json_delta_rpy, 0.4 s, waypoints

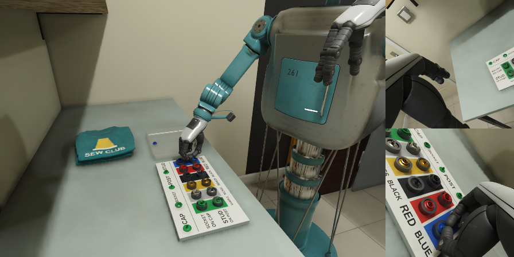R 498 -126 21, 4 1 -100, 99 15 4, 0, tips 17 36 107, 19 51 108, 7 44 69. L 398 222 349, 0 0 -100, -100 0 0, 96, tips 15 12 123, 21 -106 124, 4 -106 125. Base. Camera 866 431 429, -51 -76 -41, -83 56 0

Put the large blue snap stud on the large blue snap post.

{"right": {"position": {"x": -0.2, "y": 0.3, "z": 0.8}, "rotation": {"roll": -0.1, "pitch": 0.2, "yaw": -0.4}, "grip": 0.12, "thumb": {"thumb_x": 0.0, "thumb_y": -9.2, "thumb_z": 0.9}, "index": {"index_x": -2.0, "index_y": 13.4, "index_z": -0.1}, "middle": {"middle_x": -0.1, "middle_y": 0.0, "middle_z": 0.6}}, "left": {"position": {"x": -0.1, "y": 0.7, "z": 0.3}}, "base": {"forward": -0.2, "left": -0.1, "turn_left": 0.0}}
